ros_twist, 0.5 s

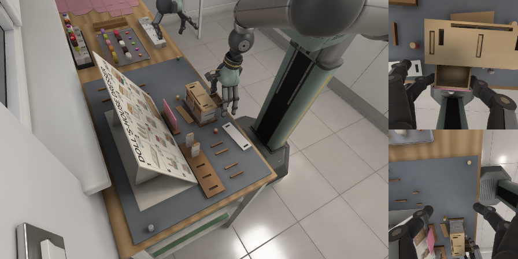R 460 -261 1004, -1 1 -100, -100 -1 1, 69, tips 0 -44 145, 23 102 129, 0 42 146, -23 103 129. L 397 29 883, 20 1 -98, -1 -100 -1, 51, tips 0 34 145, 23 -77 145, 0 -35 146, -23 -78 145. Base. Camera 761 483 1471, -30 -50 -81, -89 46 5

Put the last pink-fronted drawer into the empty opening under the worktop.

right_twist: {linear: {x: 0.000, y: 0.000, z: 0.000}, angular: {x: 0.00, y: 0.00, z: 0.00}}
right_gripper: {position: 0.069}
right_thumb: {thumb_x: 0.000, thumb_y: 0.000, thumb_z: 0.000}
right_index: {index_x: 0.000, index_y: 0.000, index_z: 0.000}
right_middle: {middle_x: 0.000, middle_y: 0.000, middle_z: 0.000}
right_ring: {ring_x: 0.000, ring_y: 0.000, ring_z: 0.000}
left_twist: {linear: {x: 0.026, y: -0.001, z: -0.001}, angular: {x: 0.00, y: -0.04, z: 0.04}}
left_gripper: {position: 0.037}
left_thumb: {thumb_x: 0.000, thumb_y: 0.000, thumb_z: 0.000}
left_index: {index_x: 0.000, index_y: 0.000, index_z: 0.000}
left_middle: {middle_x: 0.000, middle_y: 0.000, middle_z: 0.000}
left_ring: {ring_x: 0.000, ring_y: 0.000, ring_z: 0.000}
cmd_vel: {linear: {x: 0.000, y: 0.000}, angular: {z: 0.000}}
